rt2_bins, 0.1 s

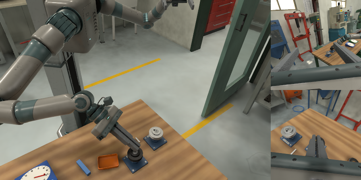R 477 -601 88, 78 -21 -59, -26 -97 0, 4. L 595 55 412, 14 -99 -7, -99 -14 -2, 128. Camera 542 -1025 716, -12 76 -64, 99 16 1

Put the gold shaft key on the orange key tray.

0 128 128 130 128 128 128 255 128 128 128 128 128 128 0
